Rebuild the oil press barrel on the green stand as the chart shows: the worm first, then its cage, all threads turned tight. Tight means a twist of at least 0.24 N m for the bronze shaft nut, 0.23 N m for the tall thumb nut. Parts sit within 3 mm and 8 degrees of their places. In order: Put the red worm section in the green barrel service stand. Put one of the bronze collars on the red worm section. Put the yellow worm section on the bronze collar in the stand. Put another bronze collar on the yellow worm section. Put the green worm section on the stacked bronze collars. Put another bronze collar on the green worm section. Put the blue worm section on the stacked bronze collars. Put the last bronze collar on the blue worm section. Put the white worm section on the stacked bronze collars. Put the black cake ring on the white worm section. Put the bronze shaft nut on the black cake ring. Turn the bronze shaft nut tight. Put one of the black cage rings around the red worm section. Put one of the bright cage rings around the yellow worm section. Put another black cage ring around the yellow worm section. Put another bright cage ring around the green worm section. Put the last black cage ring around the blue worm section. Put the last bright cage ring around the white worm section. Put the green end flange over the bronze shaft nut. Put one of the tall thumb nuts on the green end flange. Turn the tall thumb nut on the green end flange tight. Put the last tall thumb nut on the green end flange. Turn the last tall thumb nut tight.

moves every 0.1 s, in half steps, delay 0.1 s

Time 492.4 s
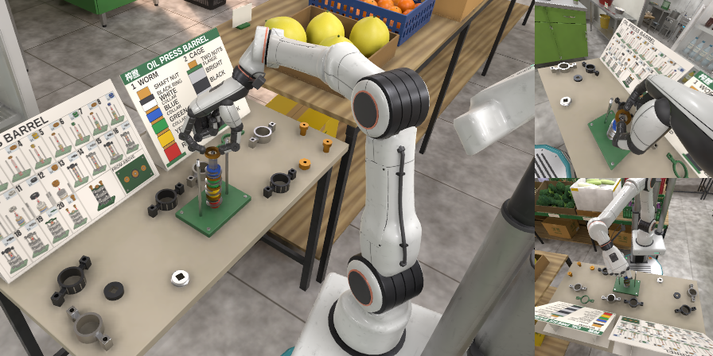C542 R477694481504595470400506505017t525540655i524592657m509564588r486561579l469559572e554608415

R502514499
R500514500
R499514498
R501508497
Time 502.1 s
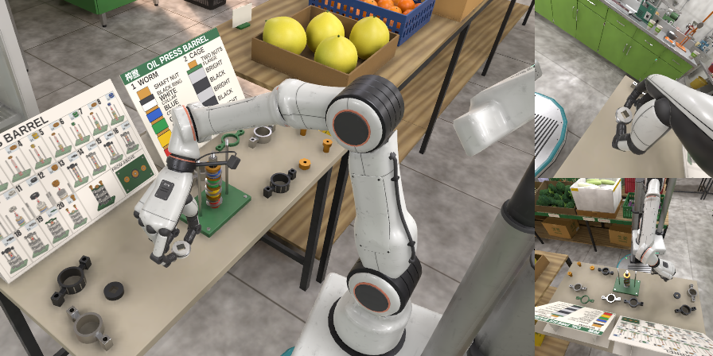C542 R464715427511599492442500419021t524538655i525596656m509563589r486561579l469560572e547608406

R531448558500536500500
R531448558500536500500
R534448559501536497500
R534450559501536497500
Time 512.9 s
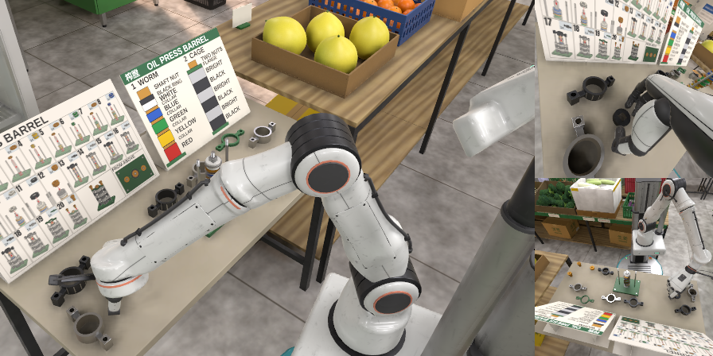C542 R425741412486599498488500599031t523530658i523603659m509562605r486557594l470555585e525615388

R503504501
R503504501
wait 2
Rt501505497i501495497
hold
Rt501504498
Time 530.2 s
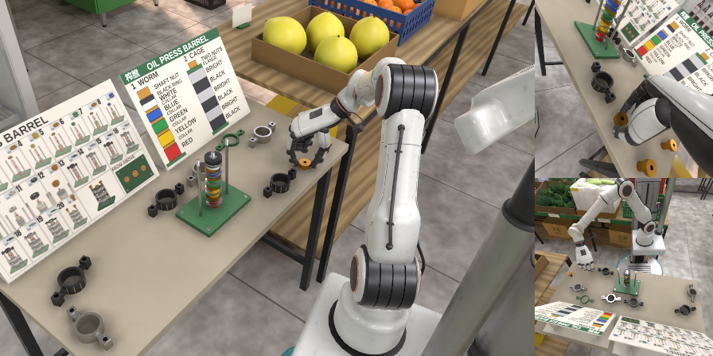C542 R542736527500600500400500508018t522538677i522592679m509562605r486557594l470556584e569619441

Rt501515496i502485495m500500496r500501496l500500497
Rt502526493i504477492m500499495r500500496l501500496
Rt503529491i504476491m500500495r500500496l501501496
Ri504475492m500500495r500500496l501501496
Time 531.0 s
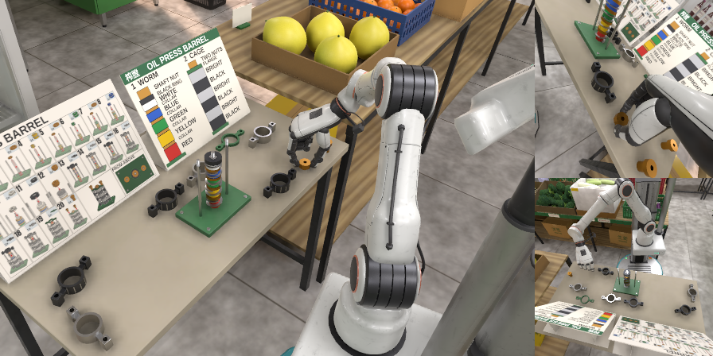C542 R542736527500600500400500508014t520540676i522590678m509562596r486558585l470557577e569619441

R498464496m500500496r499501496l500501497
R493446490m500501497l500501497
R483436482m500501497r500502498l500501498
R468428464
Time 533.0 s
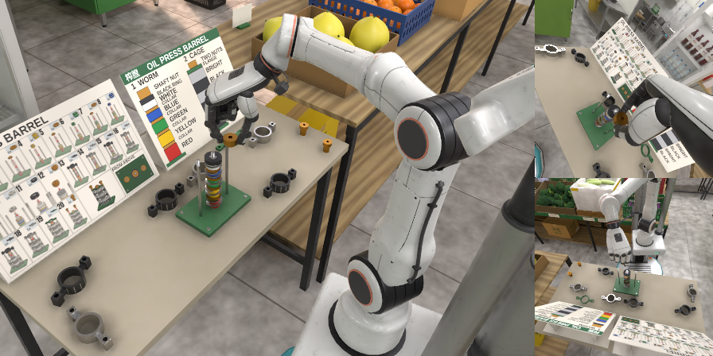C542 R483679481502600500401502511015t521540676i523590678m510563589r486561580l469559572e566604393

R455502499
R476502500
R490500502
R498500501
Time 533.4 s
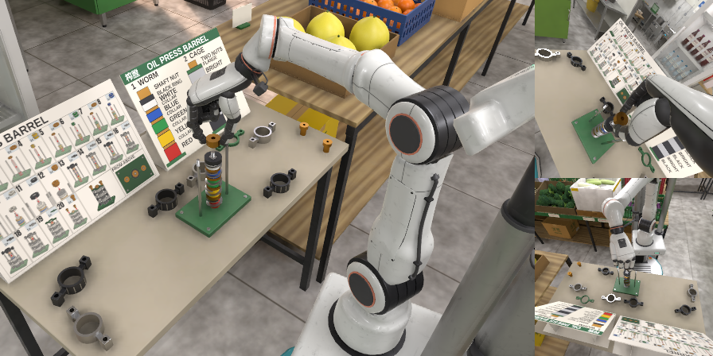C542 R477680481501600500401501512015t521540676i523590678m510563589r486561580l469559572e564604395

hold
R502498499501500502500
Rt506527492i503475491
R502500499
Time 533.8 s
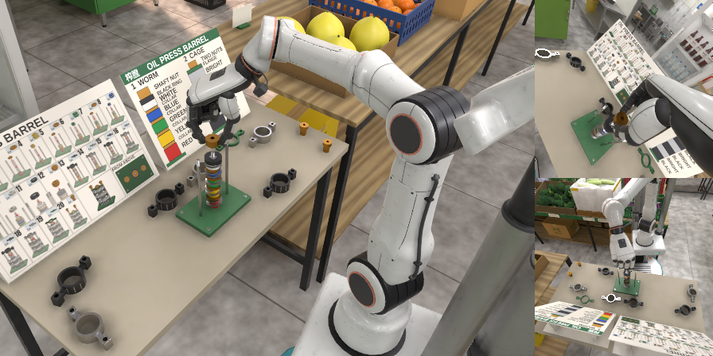C542 R477680481500600500401500512015t522540676i522590678m510563589r486561580l469559572e565604395

R500512500
R501522502502500499500
R501522502
R502514499
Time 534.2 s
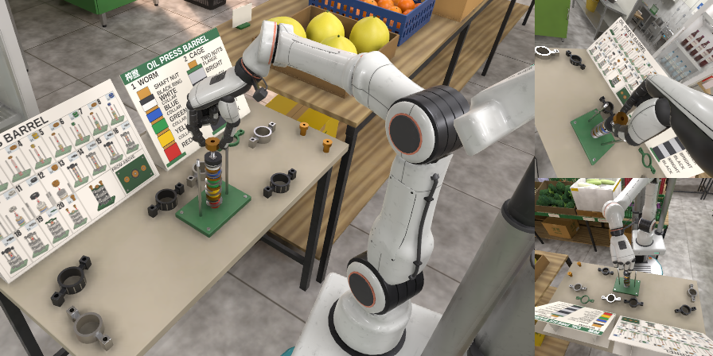C542 R477684481501600501401500512015t524540676i522590678m510563589r486561580l469559572e564604396

R501512497
R500512500
R500514500
R502516499t502527492
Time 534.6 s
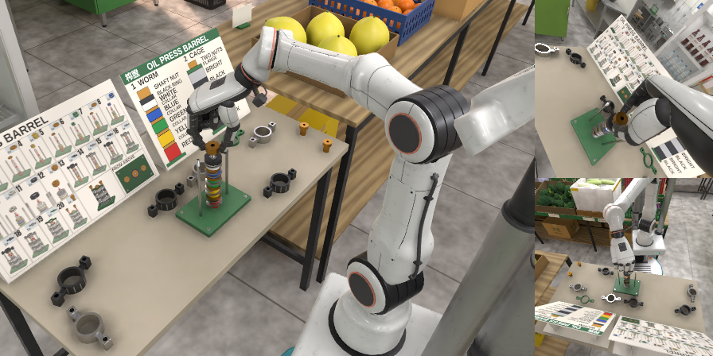C542 R476687482500600501401500512015t524540676i522589678m510563589r486561580l469559572e564604396

R501510497
hold
hold
R502500499500518500500
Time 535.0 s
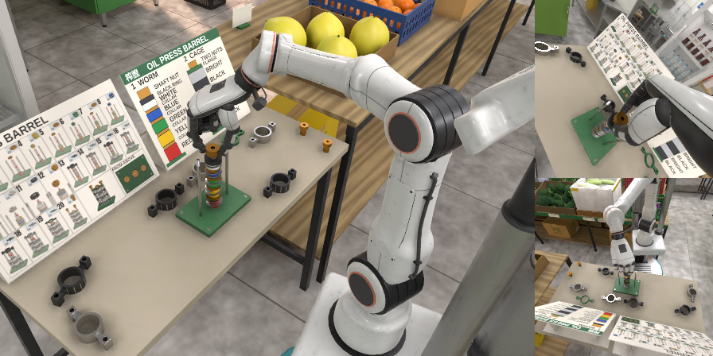C542 R476688482500600501401500512015t523540676i522589678m510563589r486561580l469559572e564604396

R502502499500540500500
R502502499500552500500
R502502499502554499500
R502502499502552499500
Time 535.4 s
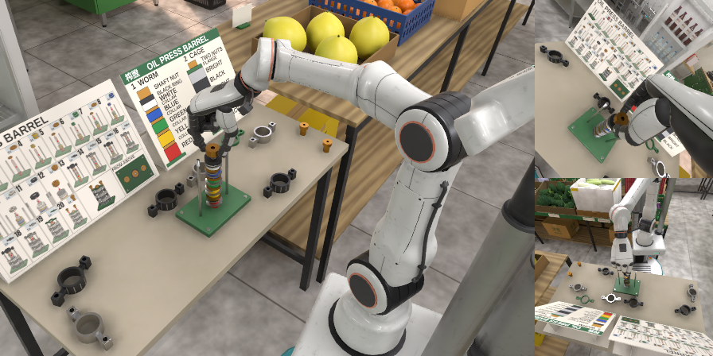C542 R476688482501600500411501545015t522540676i522589678m510563589r486561580l469559572e569604390

R502502499502548499500
R502502499502546499500
R502502499502546499500
R502500499502548499500
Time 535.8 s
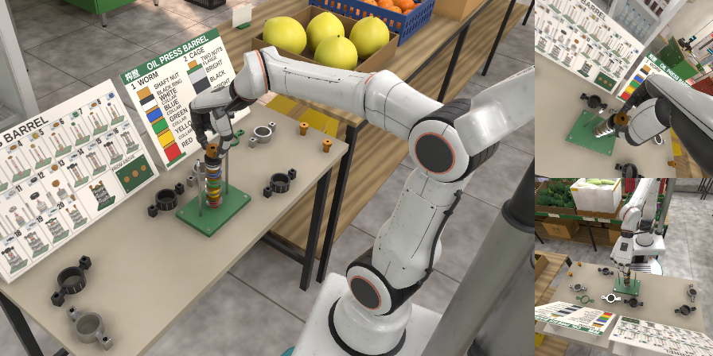C542 R476688482500600500432500573015t522540676i522589678m510563589r486561580l469559572e572605386

R502500499502548499500
R502502499501550497500
R502502499501554497500
R502500499501562497500
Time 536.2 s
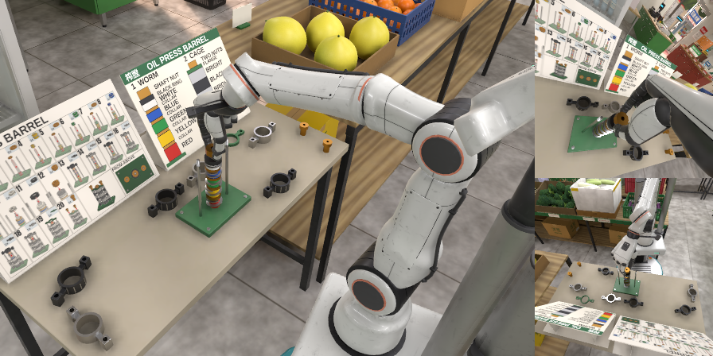C542 R476688482500600500463500593015t522541676i522590678m510563589r486561580l469559572e572604388

R502500499501568497500
R502500499501572497500
R502500499499574498500
R502500499499572498500
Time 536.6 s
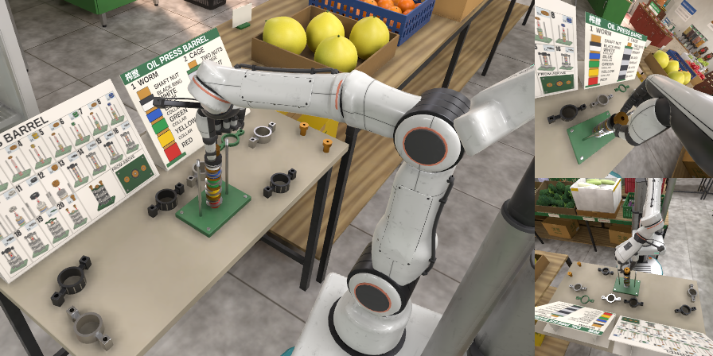C542 R477688482500600500515500599015t522541676i522590678m510564589r486561580l469559572e563604394

R502500499499572498500
R502500499498572496500
R502500499498574496500
R502500499499574498500
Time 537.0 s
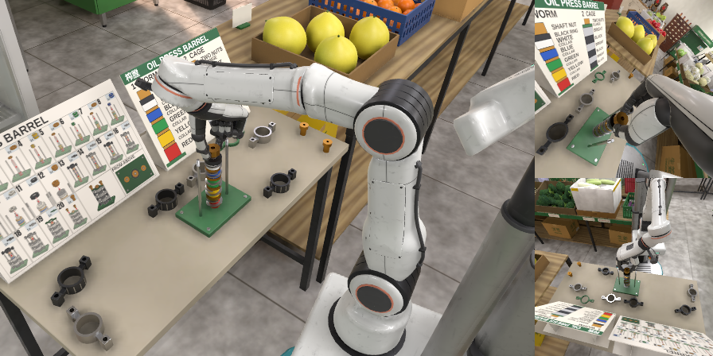C542 R477688482500600500564500577015t522541676i522590678m510564589r486561580l469559572e549607402

R502500499497574499500
R502500499497572499500
R502500499497574499500
R501500497497574499500
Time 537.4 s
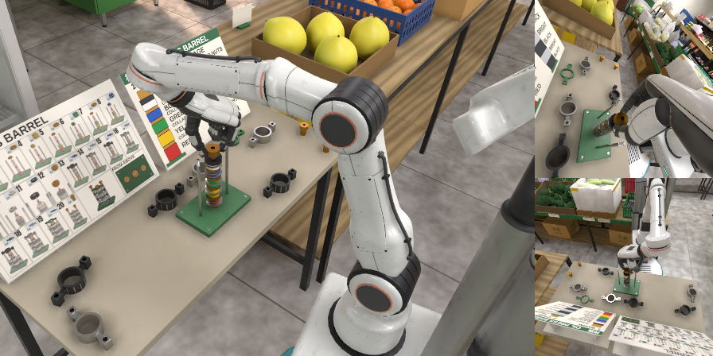C542 R477688481500600500595500532015t522541676i522590678m510563589r486561580l469559572e535612411

R501500497497572499500
R501500497497564499500
R499498498498556501500
R499498498498536501500
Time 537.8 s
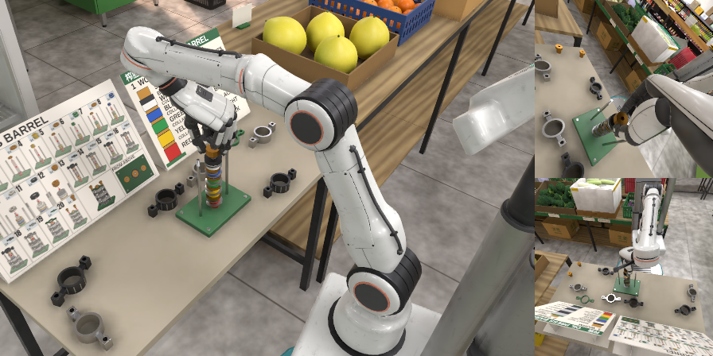C542 R477688481500600500599500485015t522541676i522590678m510564589r486561580l469559572e527619420

hold
hold
R501498497500502500500t503522494i504477493
Rt501509498i502490498
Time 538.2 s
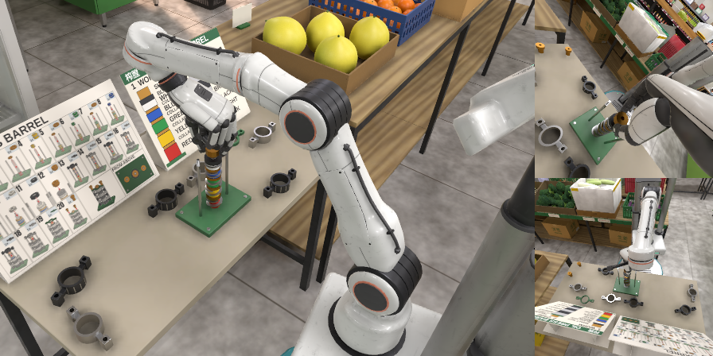C542 R477688481500600499598500478015t522541676i522590678m510564589r486561580l469559572e526620422

R499498498500504500500t500499500i500501500
hold
R502498499500502500500t500498500i499501500
R502498499501498502500t500498500i500501500
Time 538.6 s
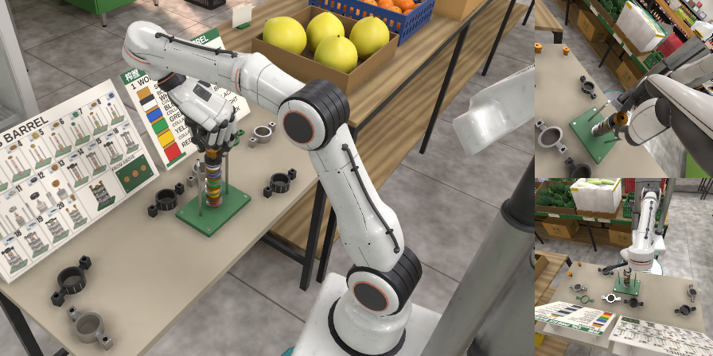C542 R477688481501600499597499476018t522539676i521593678m510564589r486561580l469559572e526620422

R502498499501478502500t500495500i500504500m500500501r500500501l500500501
R504498498500452500500t500497500i500505499m500500503r500498506l500499502
R502498499502436499500m499497510r500498505l501497507
R502496499502428499500i500501500m499497511r500498509l501498504
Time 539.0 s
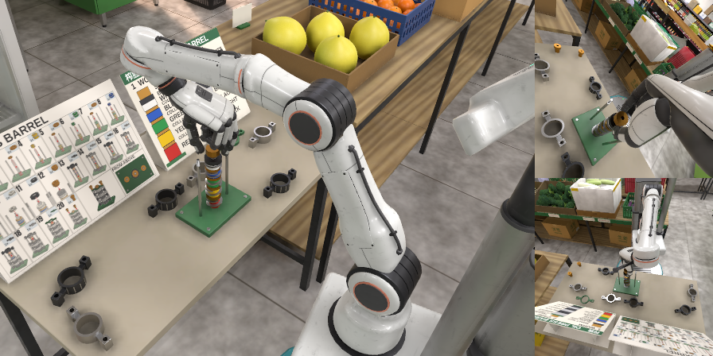C542 R477688481501600499600499506023t522536676i521598678m509562594r486559585l469558576e529616416

R502496499501426502500t499500500m500498507l501498507
R502496499501424502500m500500503r500499507l501499506
R502496499503424501500m500500503r500500503l501499505
R502496499503424501500r500499502
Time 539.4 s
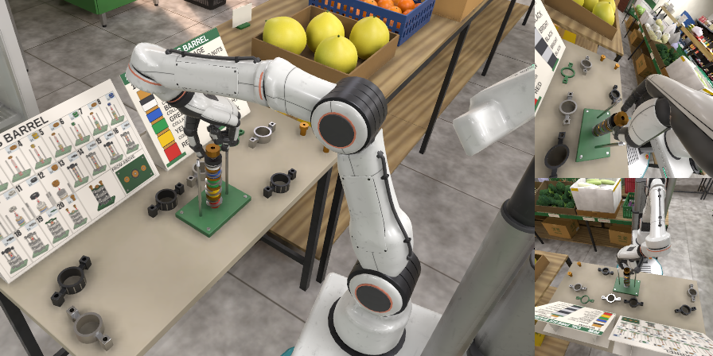C542 R477688481501600499581500559023t521535676i522598678m509560602r486558593l470555583e541609406

R502496499501426502500m500501503l500500501
R502498499501426502500
R502498499501424502500m500501502
R504496498502424504500m500501502
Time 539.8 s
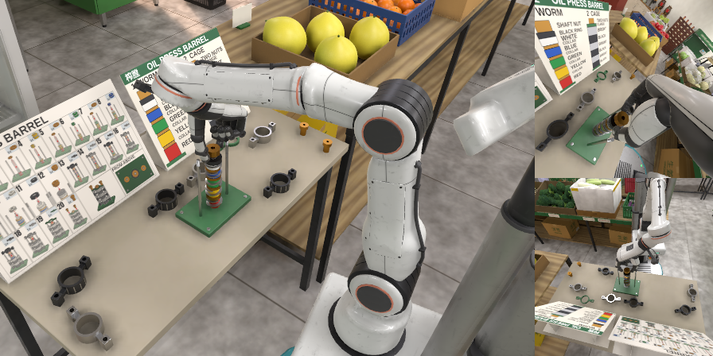C542 R477689481501600499537501593023t521535676i522598678m509561604r486557594l470555584e556605398

R504496500502424504500
R502496499502426504500
R502498499502428504500
R502498499502430504500
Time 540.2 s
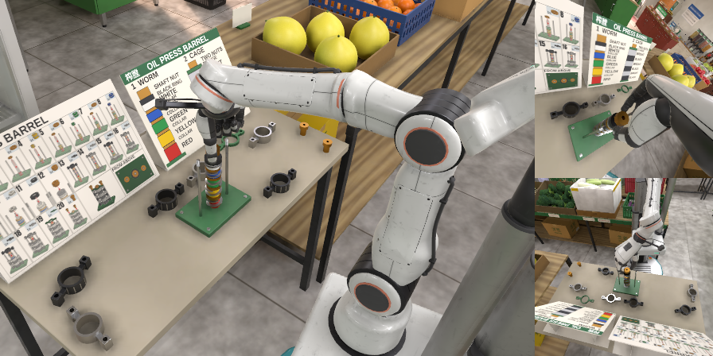C542 R476689481501600499482501598023t521535676i522598678m509561606r486557594l470555584e569604390

R503496501502436504500
R503496501502444504500
R503498501501450502500
R503498501501452502500
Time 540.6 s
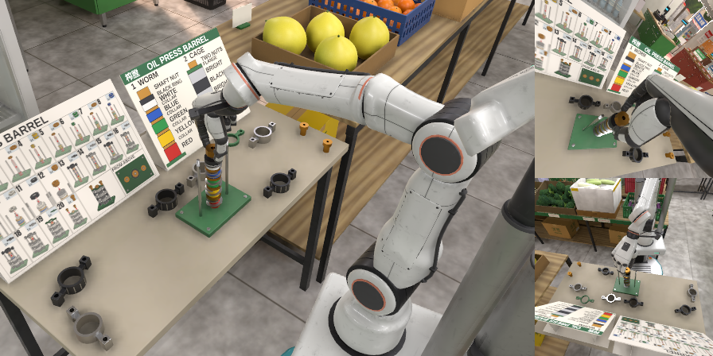C542 R477688481501600500442501582023t521535676i522598678m509561606r486557594l470555584e572605386

R503498501499454503500
R503498501499454503500
R501498502499452503500
R501498502499452503500
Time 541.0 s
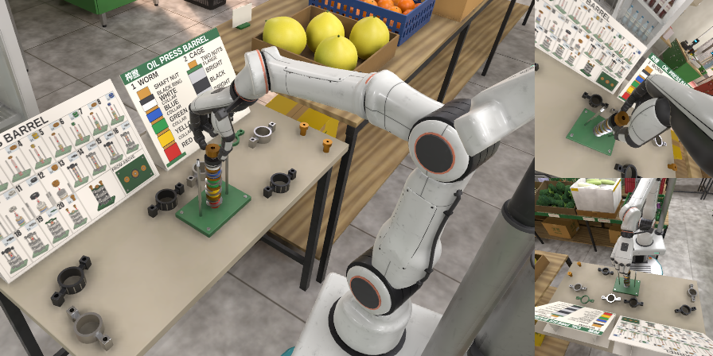C542 R477688481501600501417501557023t521535676i522598678m509561606r486557594l470555584e570604387

R501498502499450503500
R501500502499446503500
R501500502498442501500
R500500500498436501500
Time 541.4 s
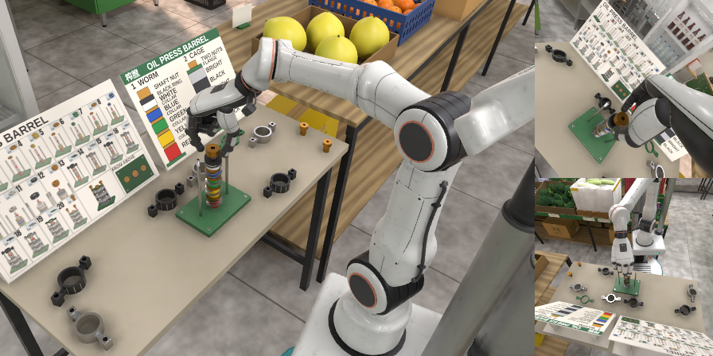C542 R477688481500600501402500520023t521535676i522598678m509561606r486557594l470555584e565604394

R500498500498430501500
R500498500497426499500
R503500501497426499500
R503500501497426499500
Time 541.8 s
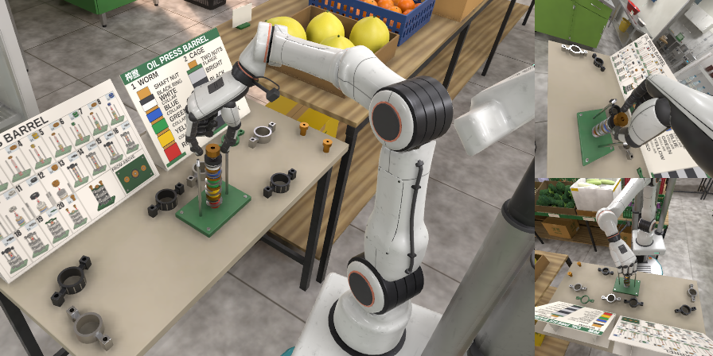C542 R477688481500600502406500467023t521535676i522598678m509561606r486557594l470555584e558606408

R502500499495428498500
R500500500497436497500
R500500500497452497500
R502498499497474497500
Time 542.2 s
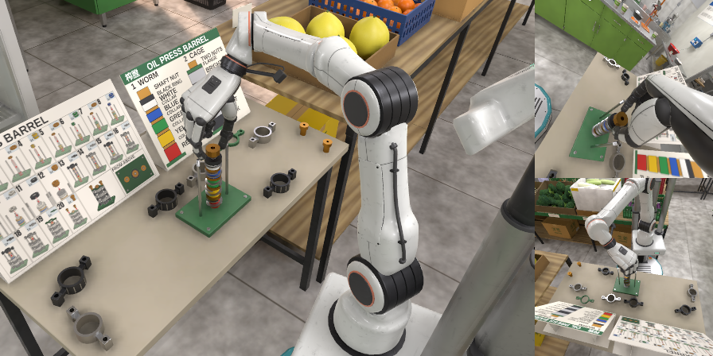C542 R476688481499600502431501428023t521535676i522598678m509561606r486557594l470555584e549611420

hold
hold
hold
hold
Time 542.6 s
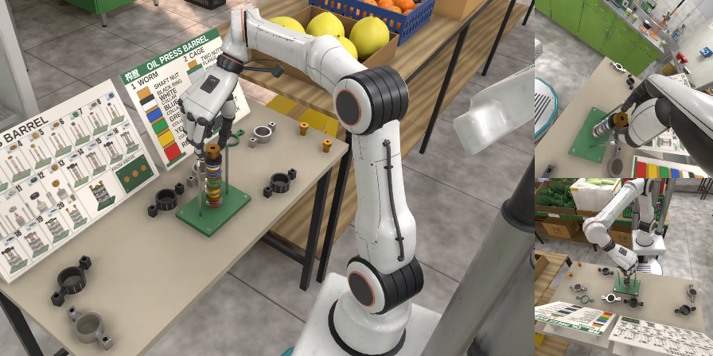C542 R477688481500600500433500426023t521535676i522598678m509561606r486557594l470555584e548611421

hold
R502500499
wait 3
Rt500503500i500496500
Rt500504500i500495500
R504498498500502500500i500495500
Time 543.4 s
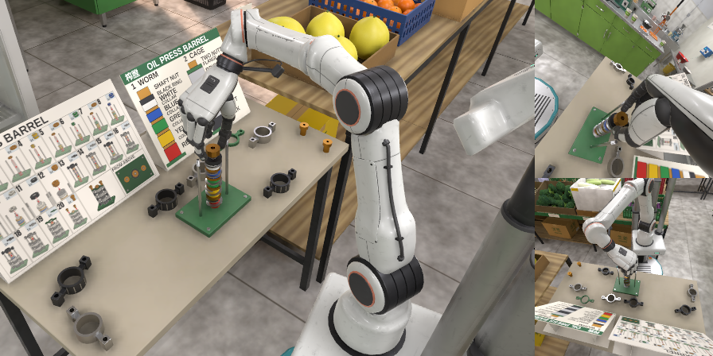C542 R477688481500600500433500426019t521538676i522595678m509561606r486557594l470555584e548611422

R504498498500504500500t500499500i500494500
Ri500494500
R500498500500506500500t501504499i500495498m500500499
R500500500500520500500t501513497i501488496m500500496r500501497l501501497
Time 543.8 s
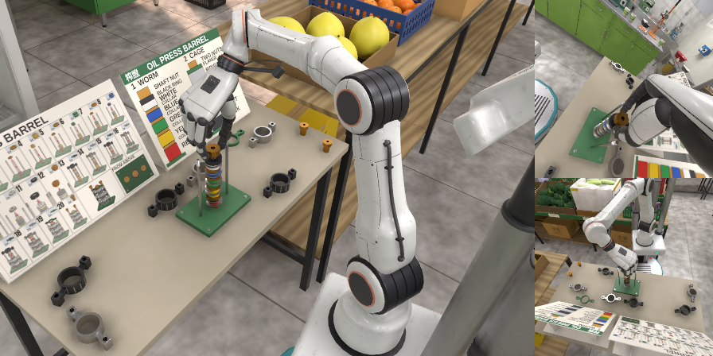C542 R477688481500600500431500428018t521537676i522591678m509562606r486557594l470555584e549611421

R503500501501538502500t502521495i503481494m500499495r500500496l501501496
R502498499503554501500t501518496i503482495m500500495r500500496
R502498499503568501500t501520495i503480494m500500495r500500496l501501496
R502498499501574502500t501522494i503477492m500500495r500500496
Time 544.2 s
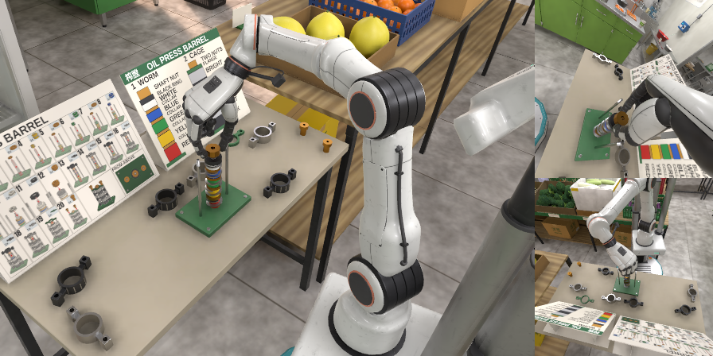C542 R477689481501600500409501459015t522540676i522590678m509562599r486557589l470557580e555607412

R504498498503574501500t502525493i504475491m500500496r500501496l500501497
R504498498503574503500m500500496r500501496l500501497
R502498499503574503500m500500496r499501496l500501497
R502498499503570501500m500500496r499501496l500501497
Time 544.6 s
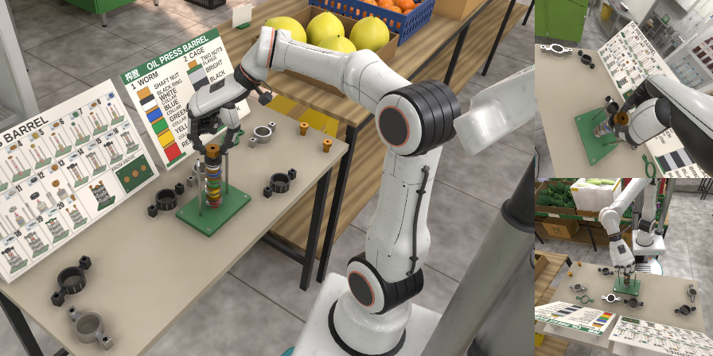C542 R477688482500600499401501514014t522541676i523590678m510562593r486558583l470558575e564604397

R504500498504562500500m500501497l500501497
R503500497504556500500m500501497r500502498l500501498
R503500497504552500500
R502500499502548499500m500502499r500502499
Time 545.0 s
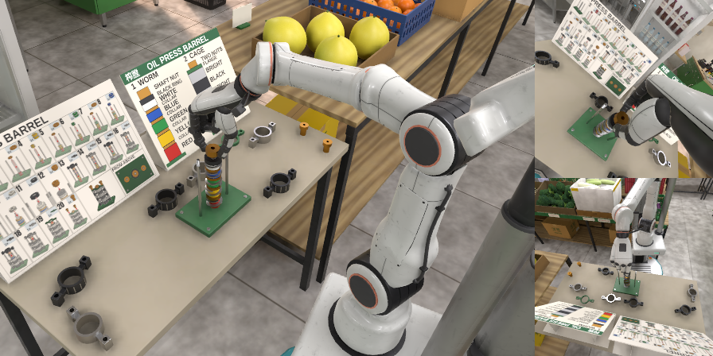C542 R477688482500600499416500554015t522541676i523591678m510563589r486560580l469560573e570604388

R502500499502548499500
R502500499502546499500
R501498497502544499500
R501500497501546497500
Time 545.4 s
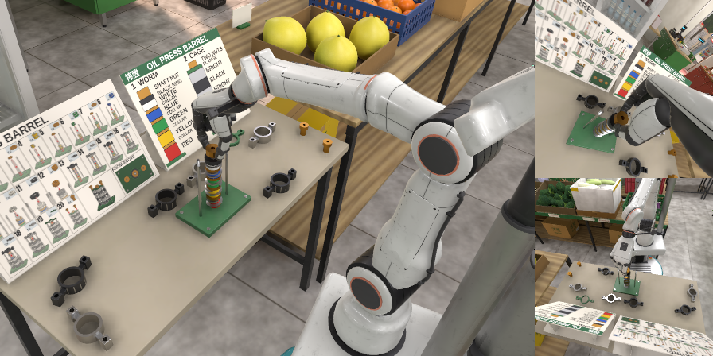C542 R477688481499600499436500577015t522541676i523591678m510564589r486560580l469560572e572605386

R502500499501550497500
R502500499501556497500
R502498499501564497500
R502498499501570497500
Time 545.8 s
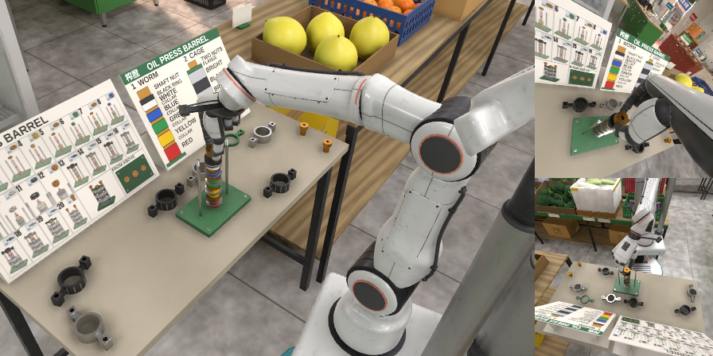C542 R477688481499600499471501596015t522541676i523591678m510564589r486560580l469560572e572604388

R502498499501572497500
R502498499501574497500
R502498499500576496500
R502498499498574496500
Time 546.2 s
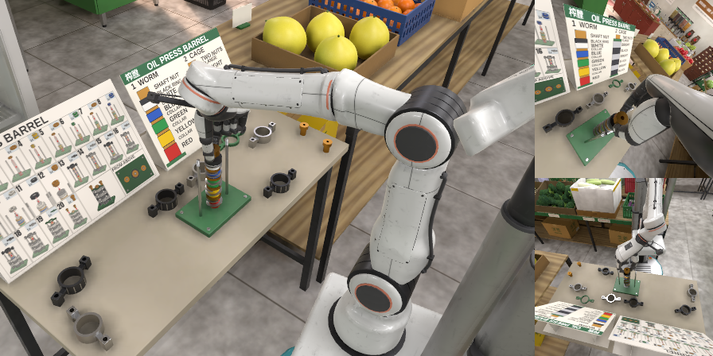C542 R477688481499600500533500595016t522541676i523591678m510564589r486560580l469560572e559605396

R502498499498574496500
R503498501498574496500
R502498499498576496500
R502498499499576498500
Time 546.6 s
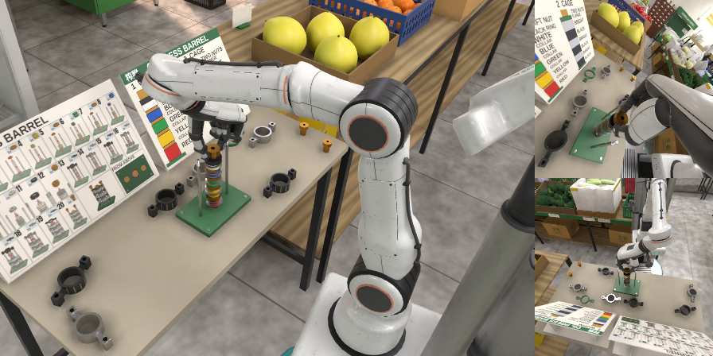C542 R477688481499600501573500568016t522541676i523590678m510564589r486560580l469560572e548607402

R503498501497574499500
R503498501497576499500
R502498499497576499500
R502498499497570499500
